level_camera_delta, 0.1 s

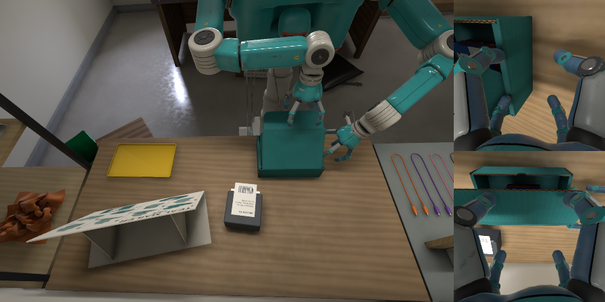R 201 574 481, -1 99 -13, 70 -9 -71, 104, tips 0 -58 123, 58 0 123, 0 59 123, -59 0 123. L 328 735 440, -45 90 2, 67 31 67, 80, tips 0 46 123, 47 0 123, 0 -47 123, -47 0 123. Base. Camera 810, -6 85 52, 100 7 0

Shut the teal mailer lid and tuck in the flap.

R500500500500500500500t500500500i500500500m500500501r500500500 L501508502499500497501t500500500i492500500m500500501r500500500 B500500500
